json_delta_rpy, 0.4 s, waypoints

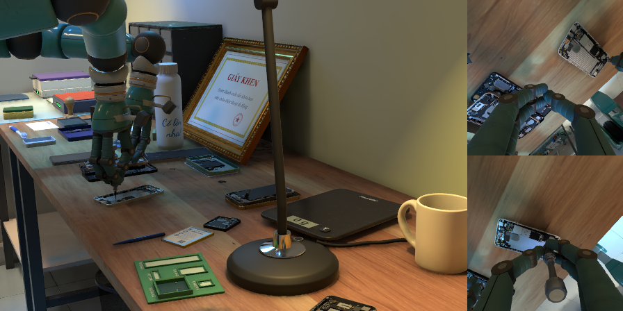R 493 -87 55, 0 0 -100, -81 -59 0, 3, tips 0 -9 145, 12 9 146, -12 13 145. L 562 49 56, -29 -12 -95, -70 -65 29, 0, tips 0 6 145, 12 -4 146, -12 -3 146. Base. Camera 172 -1256 391, 43 87 -25, 90 -45 -2

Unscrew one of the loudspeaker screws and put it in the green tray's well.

{"right": {"position": {"x": 0.1, "y": 0.0, "z": -2.0}, "rotation": {"roll": 0.1, "pitch": -0.1, "yaw": 11.0}, "grip": 0.00, "thumb": {"thumb_x": 0.0, "thumb_y": 19.8, "thumb_z": -10.4}, "index": {"index_x": 0.0, "index_y": -10.2, "index_z": -4.2}, "middle": {"middle_x": 0.0, "middle_y": -21.3, "middle_z": -10.2}}, "left": {"position": {"x": 0.0, "y": 0.0, "z": -0.3}, "thumb": {"thumb_x": 0.0, "thumb_y": -1.8, "thumb_z": -0.7}, "index": {"index_x": 0.0, "index_y": 1.5, "index_z": -0.8}, "middle": {"middle_x": 0.0, "middle_y": 1.5, "middle_z": -0.5}}, "base": {"forward": 0.2, "left": 0.0, "turn_left": 0.0}}
